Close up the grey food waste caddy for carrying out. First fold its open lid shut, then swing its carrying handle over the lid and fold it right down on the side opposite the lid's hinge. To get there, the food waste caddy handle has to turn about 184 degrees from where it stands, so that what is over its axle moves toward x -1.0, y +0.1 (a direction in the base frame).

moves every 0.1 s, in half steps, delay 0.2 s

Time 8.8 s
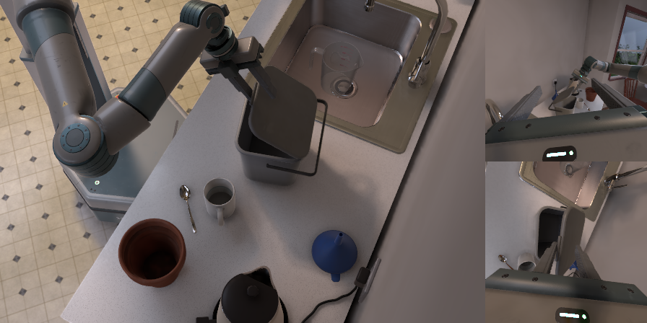C562 R508778437547588492586452482046e420737381 L511719536508507401402482491128e481790633

R463568510
R468562509
R475552506
R478544506
R481536506
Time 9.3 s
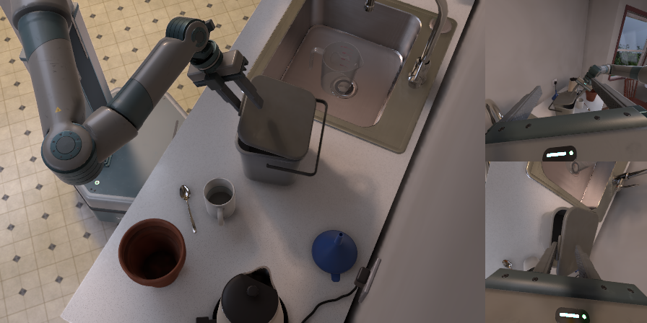C562 R501791438549587491585450482046e414741379 L511719536508507401402482491128e481790633

R481532506
R482528507
R486526505
R489528504
R496528502
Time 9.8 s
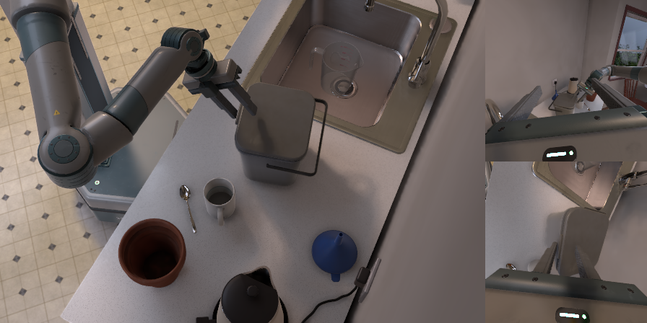C562 R498799439549587491585450482046e411743379 L511719536508507401402482491128e481790633

R496530502
R496532502
R497536500e503508502
R497530500
hold
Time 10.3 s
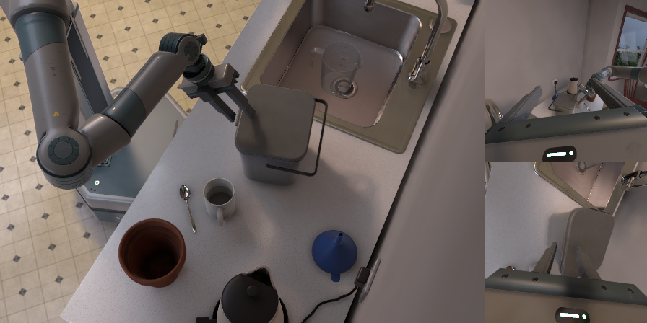C562 R497804439550586491584449482047e410745379 L511719536508507401402482491128e481790633

hold
hold
hold
hold
R497510500
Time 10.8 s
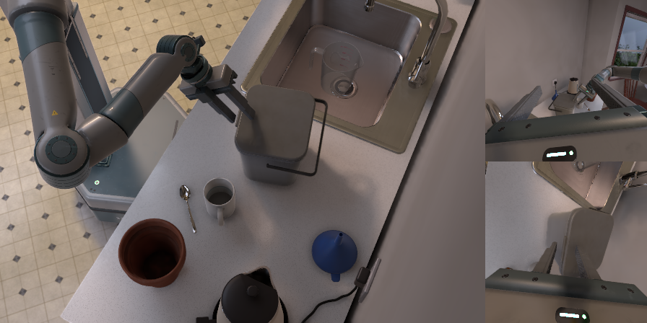C562 R497804439553584490583446483047e409745379 L511719537508507401402482491128e481790633

R496492502
R493468502
R493444502
R502422501501500508500
R517414498502502511500
R545422494502500517500
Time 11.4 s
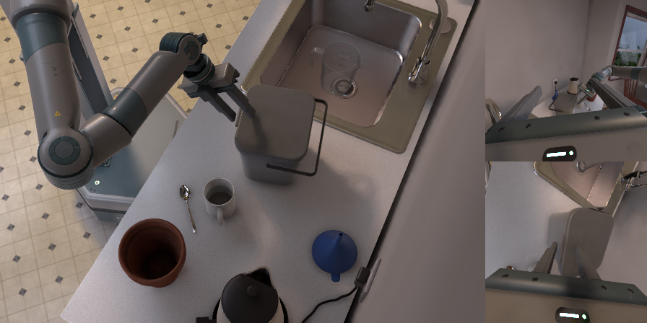C562 R497801439550586491585450482046e410744379 L512720536508507401402482491128e481790633

R577434488504500521500
R602450481506500525500
R616464479508500529500e615488544
R622478477508500529500
R625490476507500528500
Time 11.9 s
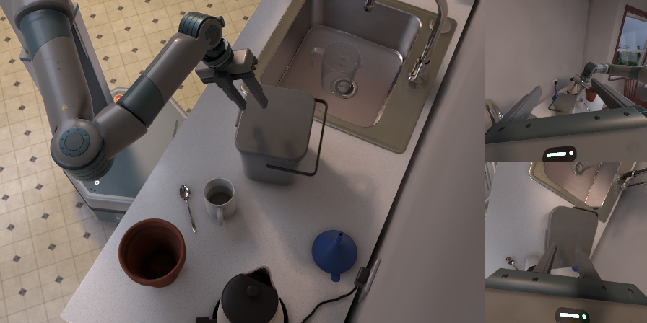C562 R506788437540591493589459481046e421740381 L511719536508507401402482491128e481790633

R626500475505500524500
R625510476503500520500
R618524476502500517500
R608532479501500516500
R584536481500500513500
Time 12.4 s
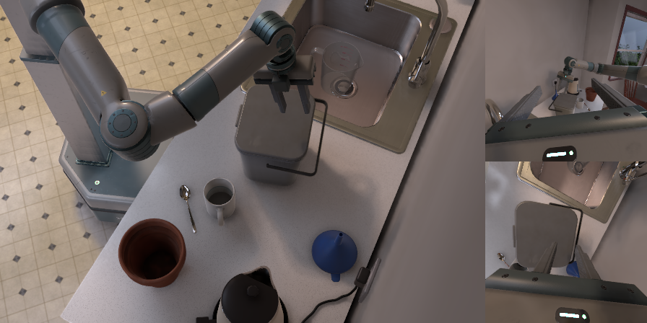C562 R531786432522597498595478480046e443739392 L511719536508507401402482491128e481790633

R561532486500500510500
R533522492
hold
hold
hold
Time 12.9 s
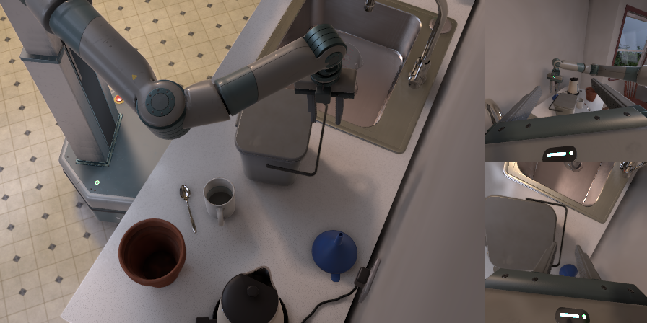C562 R547792429513599500597488480046e458739403 L511719536508507401402482491128e481790633

hold
hold
R499498502
hold
R498498499
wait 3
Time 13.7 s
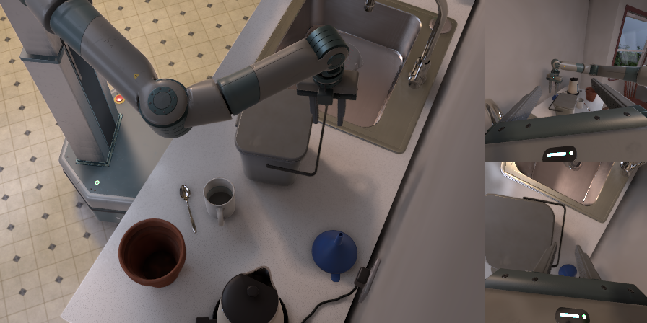C562 R548793428513599499597487480046e458739404 L511719536508507401402482491128e481790633

R499496502
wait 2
R496518502500500503473
R495540504
R489568504501500508500
R486580505502500511500
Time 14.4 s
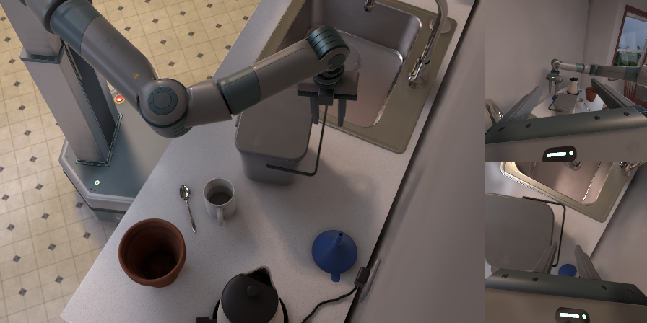C562 R548793428513599499597487479034e458739404 L511719536508507401402482491128e481790633

R488584503
R490580503502500507500
R494570501
R497558500
R497548500
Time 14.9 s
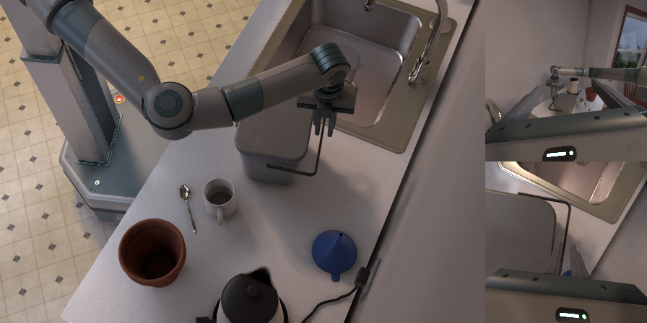C562 R547807429507600500598493479019e459745406 L511719536508507401402482491128e481790633

R499540502
R499526502
hold
hold
hold
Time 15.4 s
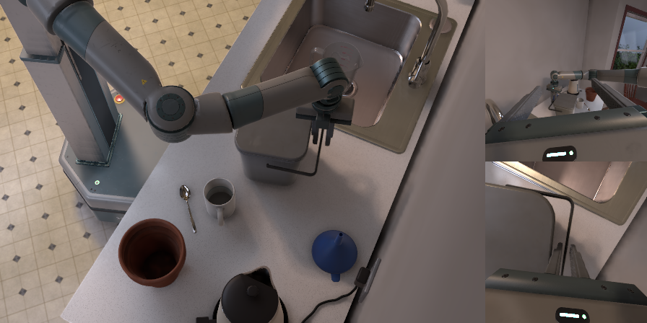C562 R547817428506600501598494480019e459750407 L511719536508507401402482491128e481790633

hold
R496498502500500500481
hold
hold
hold
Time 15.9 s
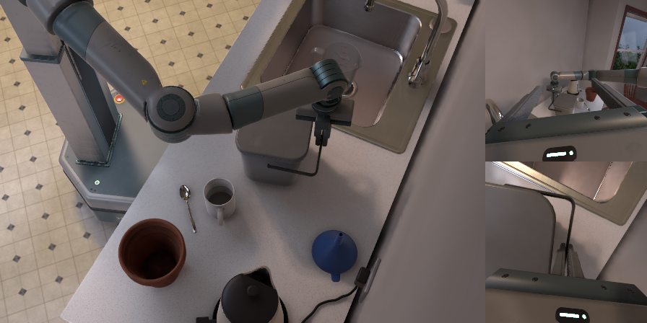C562 R547818429506600501598494479006e459750407 L511719536508507401402482491128e481790633

R497498500
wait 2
R498488499497500490509
R500474500495500484500
R500454500492500471500
R497436500490500463509
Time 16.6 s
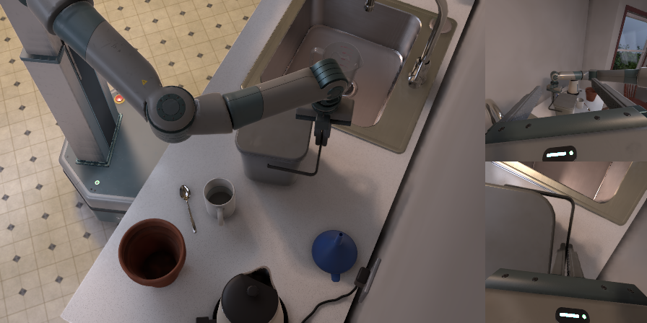C562 R547817429507600500598493479006e459750407 L511720536508507401402482491128e481790633

R493426502491500456500
R485422504491500456500
R474418508495500466500
R462416511498500483500
R450422513504500505500
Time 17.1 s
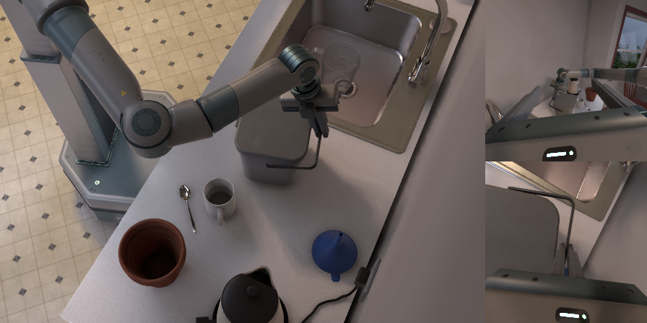C562 R546806428533594494592467480006e448748397 L511719536508507401402482491128e481790633

R442430514506500525509
R434438518508500539509
R431446518509500544509
R437456518508498539509
R449464514506498532509
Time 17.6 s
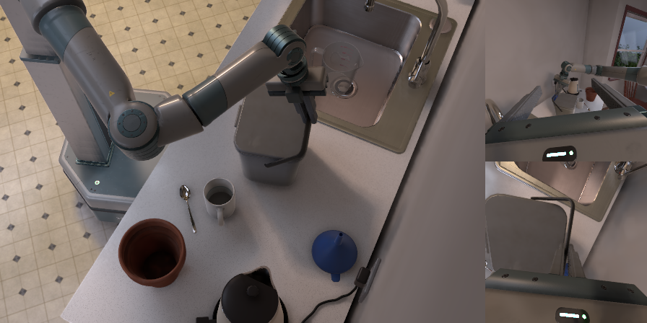C562 R536793430526596496594474479010e444742393 L511719536508507401402482491128e481790633

R466476509504498521509
R481484506502500511509
R490492503501500506509
hold
hold
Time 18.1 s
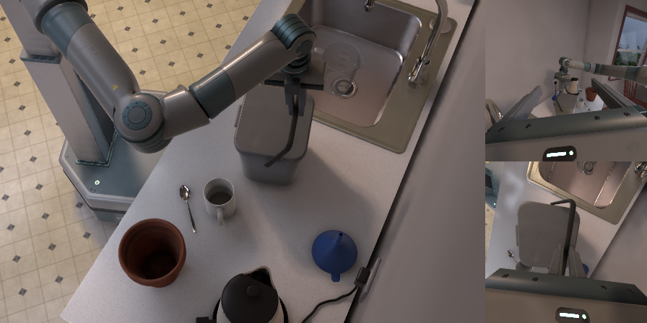C562 R529788432510600500597491480012e447738395 L511719536508507401402482491128e481790633

hold
R482490507500500500510
R464482508500500500508
R441474508500500497500
R422474507499500492500
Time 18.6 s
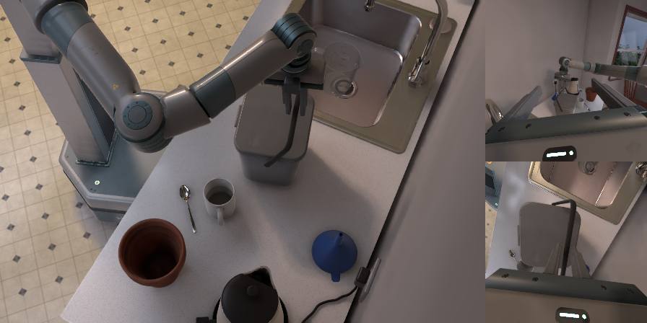C562 R528787433509600500597491480021e447738395 L511719536508507401402482491128e481790633

R413486500496500485500
R410502487496500479500
R412516477495500474500
R417526468495500474500
R421536466495500474500
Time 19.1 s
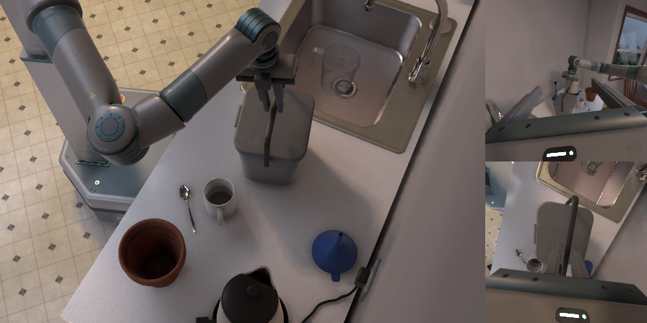C562 R514785432517598498596483480020e436737387 L511719536508507401402482491128e481790633

R426540465495500474500
R440538470495500476500
R452532477496500479500
R470520487
hold
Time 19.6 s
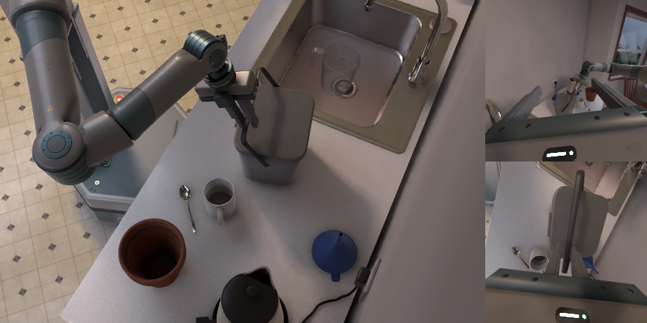C562 R500792425535594494592465480020e411738378 L511719536508507401402482491128e481790633

hold
hold
hold
hold
R508486499499500492540
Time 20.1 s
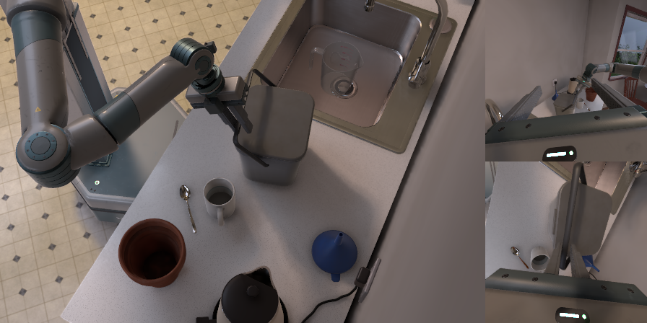C562 R497794424538592493590461481020e404737376 L511720536508507401402482491128e481790633

R520478497496500485540
R518482496496500482540
R506492499495500484540
R493504502496500485539
R485514504496500485500
R482520507496500485500
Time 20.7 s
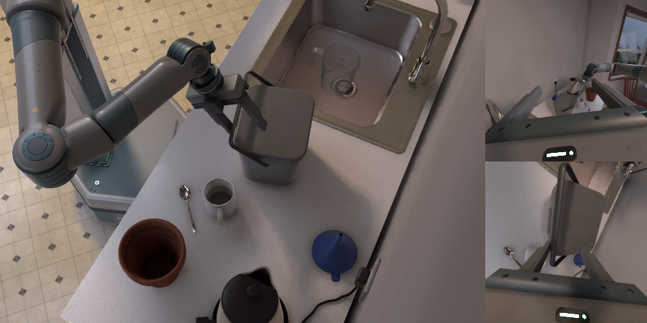C562 R500792423545589492587454481092e402737376 L511719536508507401402482491128e481790633

R480528507496500485500
R481534506496500485500
R482538507496500485500
R484540505496500485500
R484540505498500486500
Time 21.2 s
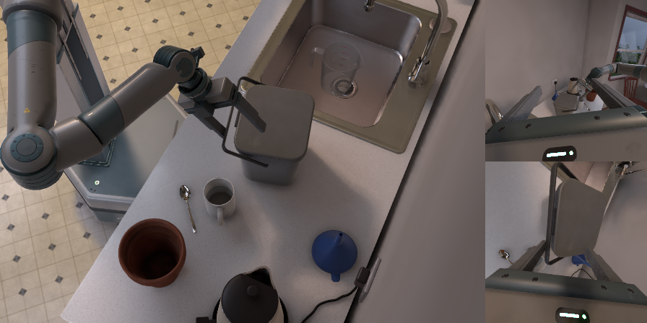C562 R497796424554584490582445483101e396737375 L511719536508507401402482491128e481790633

R486536505
R486532505
R489522504
hold
hold
